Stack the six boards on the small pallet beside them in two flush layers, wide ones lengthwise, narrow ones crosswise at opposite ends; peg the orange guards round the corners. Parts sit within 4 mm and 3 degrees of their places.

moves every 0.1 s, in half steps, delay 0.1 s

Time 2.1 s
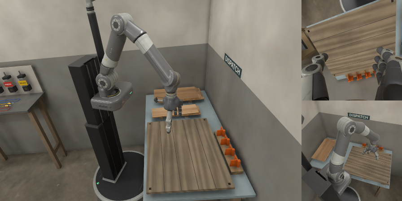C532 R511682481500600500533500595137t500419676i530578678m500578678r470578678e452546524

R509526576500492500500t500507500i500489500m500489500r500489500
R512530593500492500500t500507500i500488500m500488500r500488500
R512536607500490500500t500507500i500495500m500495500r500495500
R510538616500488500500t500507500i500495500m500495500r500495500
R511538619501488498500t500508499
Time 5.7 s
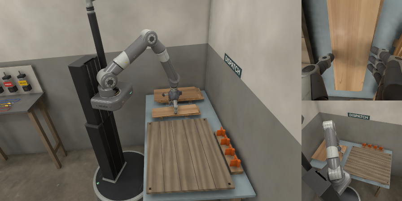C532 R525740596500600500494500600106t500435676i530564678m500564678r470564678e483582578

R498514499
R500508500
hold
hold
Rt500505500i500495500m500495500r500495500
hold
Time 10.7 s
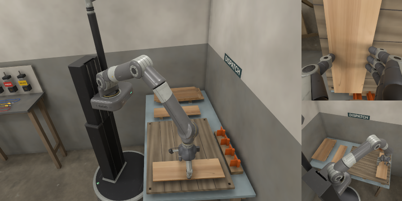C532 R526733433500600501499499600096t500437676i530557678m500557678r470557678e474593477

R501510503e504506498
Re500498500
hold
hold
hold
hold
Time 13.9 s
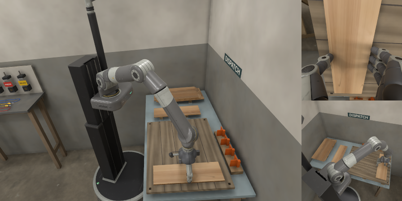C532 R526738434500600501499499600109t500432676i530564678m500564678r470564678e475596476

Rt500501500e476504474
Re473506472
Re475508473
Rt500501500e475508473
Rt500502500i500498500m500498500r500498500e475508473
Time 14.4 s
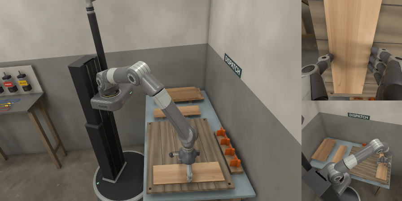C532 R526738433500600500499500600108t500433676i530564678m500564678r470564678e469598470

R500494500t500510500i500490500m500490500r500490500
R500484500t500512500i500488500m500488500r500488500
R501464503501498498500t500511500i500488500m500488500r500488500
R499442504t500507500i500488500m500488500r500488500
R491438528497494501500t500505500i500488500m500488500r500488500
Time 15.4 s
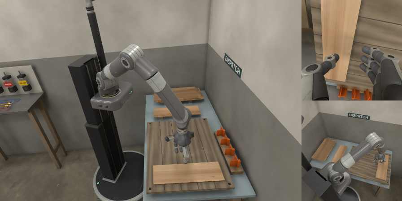C532 R521723457502600492481508598058t500453676i530534678m500535678r470535678e466572486

R479496631487472498500t500512500i500495500m500495500r500495500e529452602
R482496626488474497500t500512500i500496500m500495500r500496500e524462599
R485496621488476497500t500508500i500499500m500499500r500499500e521470594
R490496614491478496500t500510497i500492498m500492498r500492498e519478593
R493498609491478496500t500504500i500499500m500499500r500499500e517484592
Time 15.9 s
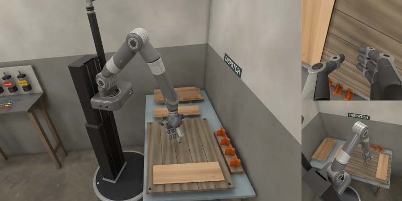C532 R517721491509598481458521588034t500468676i530526678m500526678r470526678e473562514

R494500605491480496500t500508498i500496499m500496499r500496499e513490584
R496498599492482494500t500498501i500502501m500502501r500502501e510492584
R497498604492480494500t500502500i500499500m500499500r500499500e506494587
R497498619490478493500t500499501i500502501m500502501r500502501e504498583
R494498629490476493500
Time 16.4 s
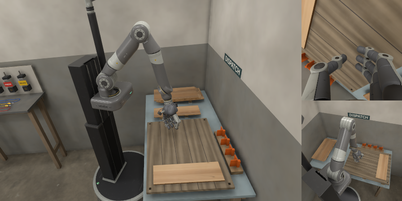C532 R515721520518595476442530576027t500473675i530523678m500523678r470523678e475560538

R493498631491476492500
R490498631491476492500m500501500
R486498631492476490500
R477498630492476490500
R469498627494476491500
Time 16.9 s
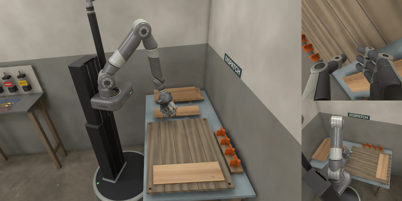C532 R512720560534590473429543556029t500473676i530524678m500525678r470525678e474562559

R462496624494476491500
R454498621492476490500
R446498618493476488500
R442498618495476489500
R439498614497476491500
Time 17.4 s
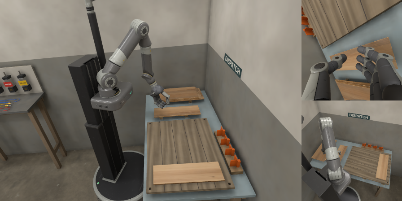C532 R501719591547585476424552538029t500473676i530524678m500525678r470525678e467566581

R438498613498476489500
R437498614496478488500
R437498614496478488500
R435498613497478491500
R436498611498478492500
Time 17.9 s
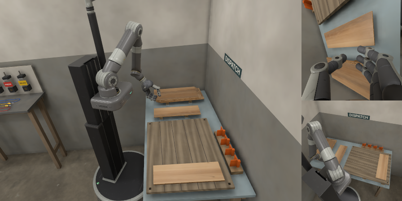C532 R484719623560579485423561519029t500473676i530524678m500525678r470525678e454572601

R435498613500478490500
R435498613501478488500
R437502607500480490500
R444512597500482490500
R459530571500486493500
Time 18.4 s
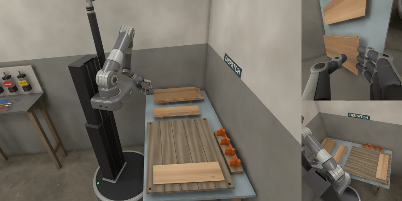C532 R467719653568573496427569503029t500473676i530524678m500525678r470525678e439582617

R480550537
R495554511
R501540498
R499522497
hold
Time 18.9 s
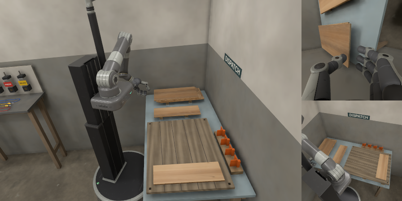C532 R462730661570571499429570500029t500473676i530524678m500525678r470525678e436592623

hold
hold
hold
hold
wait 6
R507506500
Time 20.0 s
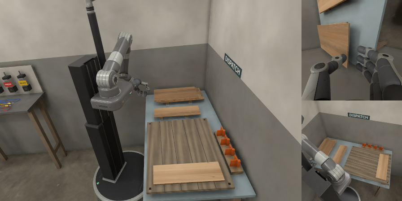C532 R462730661570571500429570500029t500473676i530524678m500525678r470525678e436592623

R517516500
R533530501501500498500
R548538501e528534505
R555540501
R558536501
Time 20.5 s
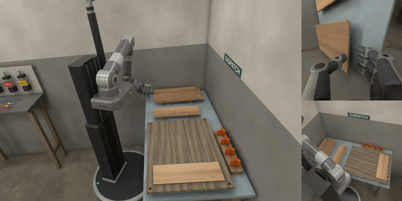C532 R473738661571571499429571500029t500473676i530524678m500525678r470525678e442600624

R548520501
R537506499
R529498500
R522498500
hold
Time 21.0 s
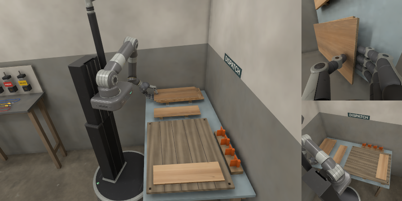C532 R483741661571571500429571500029t500473676i530524678m500525678r470525678e446602623

hold
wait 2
Rt500504500i500495500m500496500r500495500
Rm500495500
Rt500504500i500495500m500495500r500494500
Rt500504500i500494500m500495500r500494500
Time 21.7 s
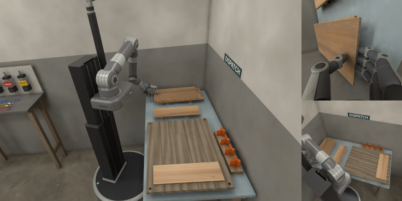C532 R483741661571571500429571500022t500476676i530521678m500521678r470521678e446602623

Rt500504500i500495500m500495500r500494500
Rt500504501i500498500m500495500r500499500
Rt500499500i500498499m500499499r500498499
Rt500510496i500493497m500495497r500493497
Rt500520491i500487495m500489495r500487495
Rt500527486i500483493m500485494r500483493
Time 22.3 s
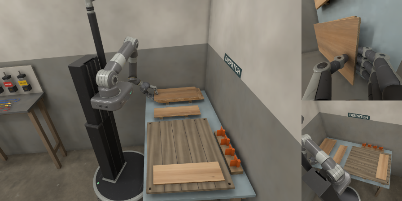C532 R483741661571571500429571500014t500480675i530517678m500517678r470517678e446602623

R500498500t500524488m500485494
Rt500521490i500483493m500484494r500482493
Rt500519492i500482493m500483494
hold
hold
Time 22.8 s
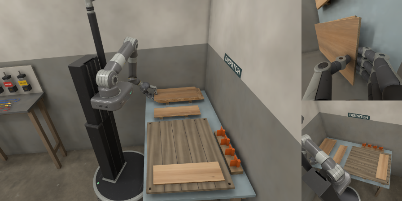C532 R483741661572570500430572500007t500485672i530516678m500516678r470516678e446602624

R498490499
R498476499
R498456499
R503438499
R509414501
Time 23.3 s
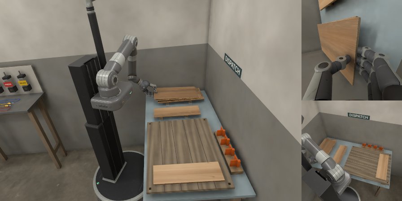C532 R483733661571570500430571500006t500487672i530515678m500516678r470516679e445595621

R514400500
R524390500t500516493i500483492m500484493r500482492
R536384498e511418437
R544378499
R552376499
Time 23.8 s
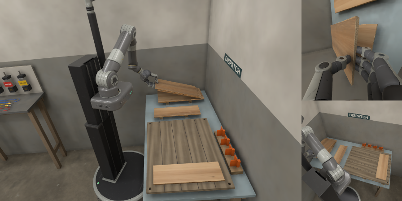C532 R490703661571571500429571500004t500487673i530514677m500514677r470514678e447572606

R559376499
R563378500500500500500i500486494m500487494r500485493
R568382500499500504500
R569386498500502510500
R569392498502502516500
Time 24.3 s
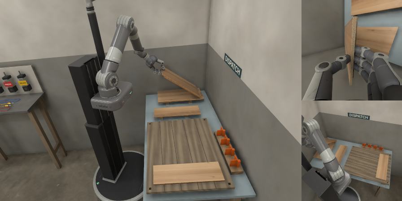C532 R508671661567574500426567500003t500486674i530512677m500512676r470514678e447556587

R568400500500500522500t500518491i500489495m500489495
R565410501500500524500
R559422499500500524500
R549434499501500523500
R539446500501500520500
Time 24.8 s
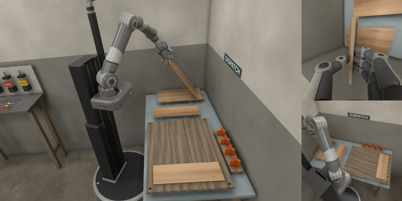C532 R524650661547588500412547500003t500485674i530512676m500512676r470515678e454554576

R532456500501500520500m500490496r500483492
R527460499500500517500
R522448496499502512500
R516436487501504506500
R511448449502514501500t500521490i500486495m500487495r500487495
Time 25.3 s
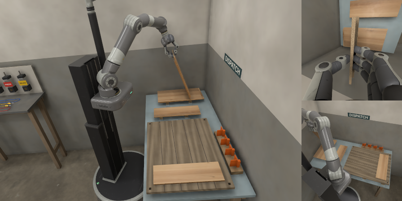C532 R532637660533594500406533501004t500485674i530512677m500512676r470512676e460557575

R511476406499524497500
R516492378499530494500
R514498369499532494500
R512498368498532496500
R512498368499534497500t500524488i500489496m500489496
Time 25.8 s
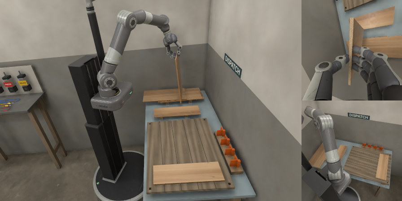C532 R535635628535593491410536526004t500483675i530510677m500511676r470512677e451547560

R514498369498534496500
R514498366498532496500
R512498368497532498500
R514498369497534498500
R514500369497534498500
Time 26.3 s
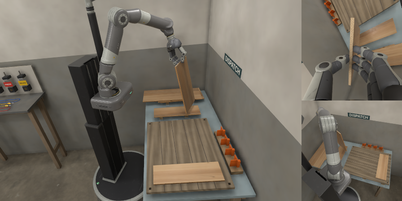C532 R539635592532592479424538552004t500484675i530511677m500511677r470512677e442541550

R513500371497534498500
R514498369495532497500
R514498369495532497500
R514498369495534497500
R514498369495534497500
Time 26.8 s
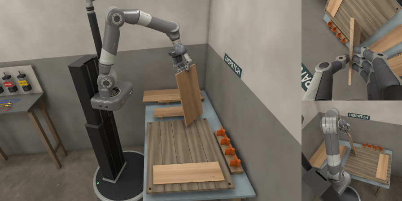C532 R543636555525591468444541573004t500484675i530511677m500511677r470512677e439539543

R514498369497532498500
R514498369497532498500
R514498369495532497500
R514498369495532497500
R516498370494532498500
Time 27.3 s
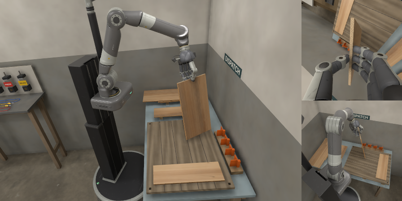C532 R547636518515590460470543585004t500484675i530511677m500511677r470512677e444541537

R515498372494532498500
R515500379494532498500
R513498388494528498500
R511498409494522498500
R507498430497518498500
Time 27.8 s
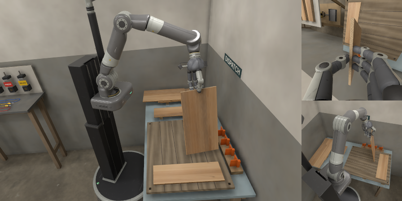C532 R551637484502589455495545589004t500484675i530511677m500511677r470512677e455546531

R504496455497512498500
R502496475
R500496490497502501500
hold
R499496502497500498500
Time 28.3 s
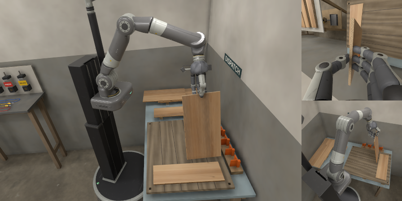C532 R551637479500589454499546589004t500484675i530511677m500511677r470512677e458548528

Rt500524487m500490496r500487495
hold
R500496500497500501500
hold
R500502500
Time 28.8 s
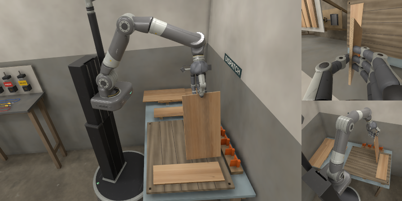C532 R551637479500589454499546589004t500484675i530511677m500511677r470512677e458548529

R498512499
R499526504
R500536514496500499500
R500536532
R498528552496500499500
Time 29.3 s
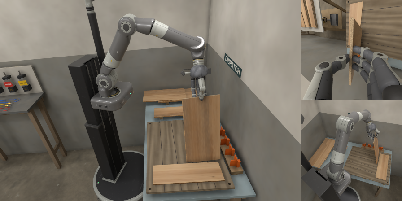C532 R552645482501588453500547588004t500484675i530511677m500512677r470512677e460549530

R498524567494500501500
R497526575494500501500
R499534587494500498500
R498542598494500498500r500486494
R498552605493500500500
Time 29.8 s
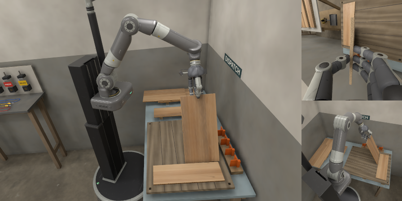C532 R551654504500586448500552586003t500485674i530511677m500512677r470513678e463550538

R501558609493500500500
R499566608493500500500
R498572605494500498500t500521489r500485493
R500580597496500499500
R498588588496500499500
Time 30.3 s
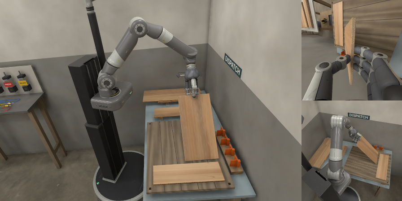C532 R551673533500582443500557582003t500487673i530512678m500513678r470513678e473560551

R499598579494498498500t500519491i500487494m500488495
R498602574494498498500
R498606567493500500500i500485493m500487494r500483492
R499610558496500499500
R499614550496500499500
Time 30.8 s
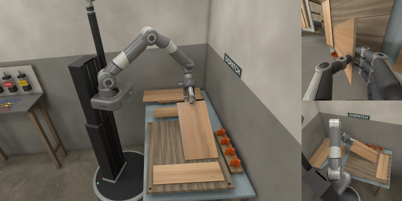C532 R551706553500577436500564577003t500488672i530514679m500514678r470514678e487580567

R500614543496498499500t500517493m500485493r500482491
R499608533497498498500e533588530
R499596523498500499500
R500580514500500500500t500515494i500482491m500483492r500480490
R499564509501498498500
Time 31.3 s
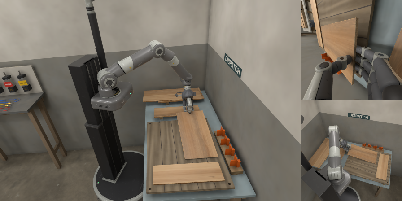C532 R551731560500573431500569573004t500489671i530516680m500516679r470516679e495605577

R499548504t500514496i500480491r500478490
R501534503
R502520501506500499500
R500508500t500512497i500479490m500480491r500477489
R500502500510498500500
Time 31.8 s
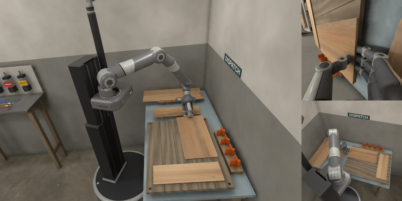C532 R551739561500571429500571571005t500489671i530517680m500517680r470517680e496613580

R501500498513498499500
R501500498513500499500
Ri500478489r500476487
hold
hold
Rt500511497m500479490
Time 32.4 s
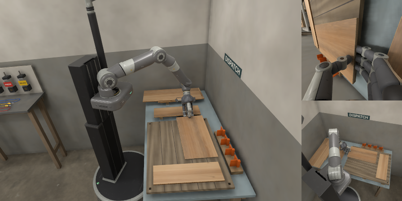C532 R551739561501572431500569572005t500489671i530517680m500517680r470517680e496612579

hold
R503502499
hold
R501500498510500500500
hold
R501500498504500501500t500509498i500483492m500484493r500482492
R501500498507500500500t500503500i500494498m500495498r500493498
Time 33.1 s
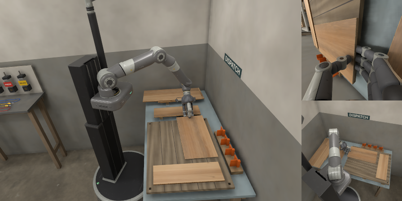C532 R551739561500572430500570572006t500488672i530516680m500517680r470517679e496613579

R501502496513500499500t500499500i500501500m500501500r500501500
R501500496517500500500t500498500i500502500m500502500r500502500
R500498493517500500500t500496500i500502499m500502499r500503499
R501498496514500500500t500495500i500503499m500503499r500503499
R501500496512500501500t500482503i500513498m500512498r500511498
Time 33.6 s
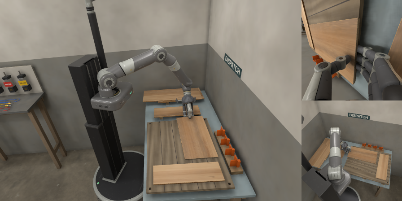C532 R551740560500579439500561579016t500484672i530523680m500523680r470523680e497608573

R501498496512500501500t500469503i500515497m500520497r500520497
R499498494513500499500t500471503i500525496m500524497r500524497
R499500494513500499500t500482502i500518498m500517498
R499502494512500501500t500493501i500508500m500506500r500506500
R499502494511500502500i500499501m500498501r500498501
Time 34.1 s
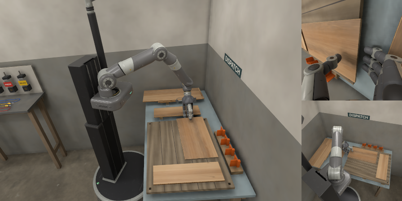C532 R551740559501585447500553585068t500456676i530546677m500546677r470547677e498603566

R501500496510500500500
R501500496510500500500
R499500494512500501500
R501500496512500501500r500499500
R498496499510500500500
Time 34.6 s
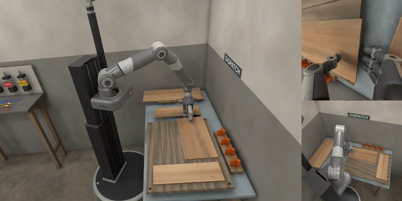C532 R551740558500590455499545590064t500455676i530543678m500543678r470543678e499599560

R498486506
R500478514503500499500
R499478504
R500478486
R500488468
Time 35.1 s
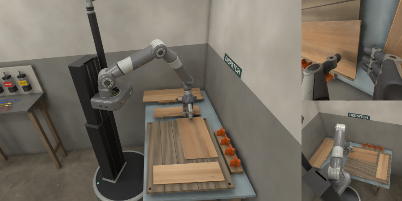C532 R551735558501591458500542591064t500455676i530543678m500543678r470543678e497594557

R499496458
R500500457
R502502458
R501502467m500499500
R499502477i500499500
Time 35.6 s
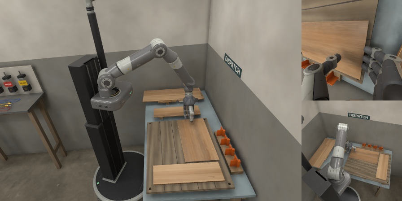C532 R551735548501591458499542591065t500455676i530543678m500543678r470543678e497592552

R499502487
Rr500499500
hold
hold
Rm500498500
hold
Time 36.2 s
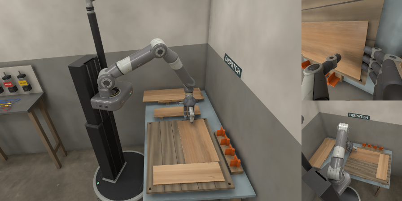C532 R551735547501591458500542591064t500455676i530543678m500543678r470543678e498592551

Rr500499500
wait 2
R499498509t500508500i500491500m500499500
R496492519t500512500i500488500m500500499r500501500
R498474528499500502500t500512500i500488500m500501500r500501500
R495452528499498502500t500512500i500488500m500501500
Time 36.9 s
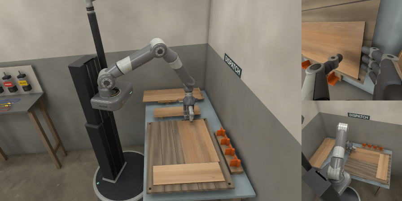C532 R551732550500591458499542591055t500464676i530533678m500542678r470543678e497591553

R487432533497492501500t500503499i500499500m500496500r500496500
R471426543496486499500t500511497i500495499m500489499r500489499
R449452572494472498500t500504500i500497500m500493500r500493500
R432486596491462499500m500489500r500488500e463468562
R423502610488456499500t500499500i500500501m500498500r500497500
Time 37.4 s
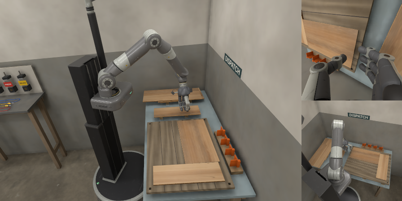C532 R540719567510589455481546587037t500473675i530526678m500534678r470534678e487578563

R421502608489456498500t500512496i500494498m500494499r500494499
R421500608491456496500t500500501i500499500m500498500r500497500
R421502606491456496500t500499501m500496500r500496500
R422502607491456496500i500502501m500497501r500497501
R422502607492456494500m500497501r500496501
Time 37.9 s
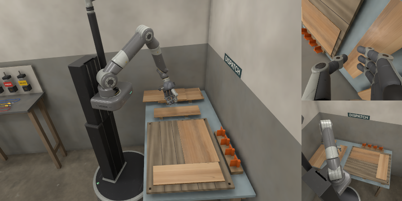C532 R520719597533584456450555567030t500474675i530524678m500528678r470528678e474575585

R421502606493456493500t500503499i500498500m500499500r500499500
R421502606495456494500t500499500i500501500m500498500r500498500
R422502604495456494500
R422502604494456491500
R422502604497456491500e440516556
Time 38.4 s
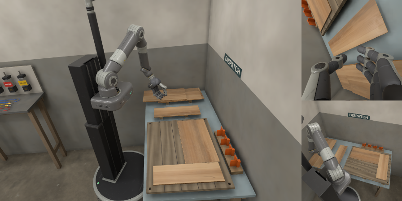C532 R498720626555578469431563537029t500474675i530525678m500526678r470525678e457577604

R423500605497456491500
R425500604497456491500
R424504601498456492500
R432510592498460492500
R445520574500468493500
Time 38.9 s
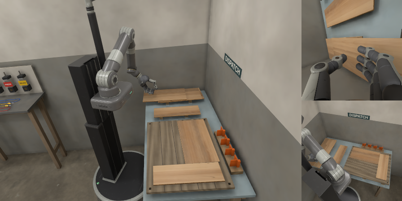C532 R477721657570572495428570504029t500473675i530525678m500525678r470525678e440583617

R467542545501480496500
R486558517501492498500
R499550502
R503530499
R500512500
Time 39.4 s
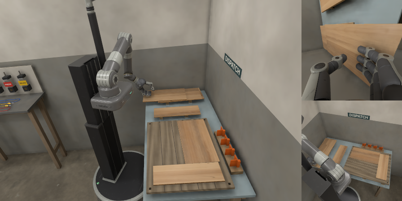C532 R474732661571570499430571500029t500473675i530525678m500525678r470525678e436593624

hold
hold
R501500498
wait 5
R497498501
hold
